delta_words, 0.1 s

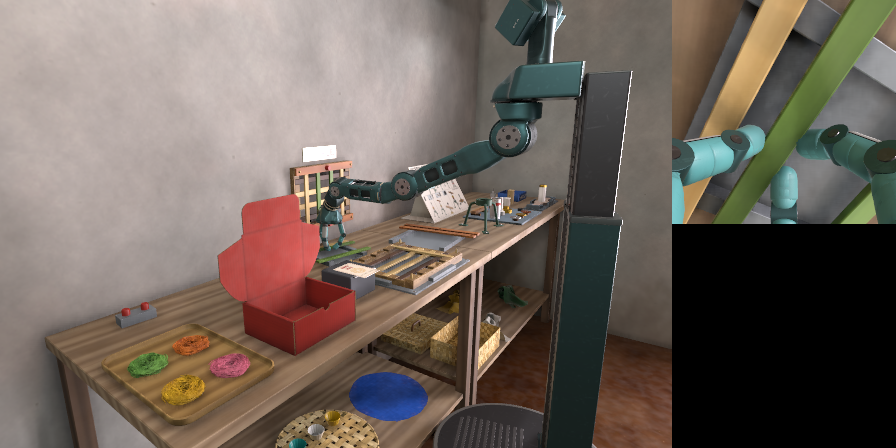R -34 458 1565, 0 100 0, 62 0 -78, 22, tips 0 -23 152, 16 9 150, -15 9 150. Base. Camera 492, -1 23 97, 100 3 0

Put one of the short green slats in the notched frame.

R right 1 up 13 near 1 close 15t500510496i497496498m504495498 B500500500
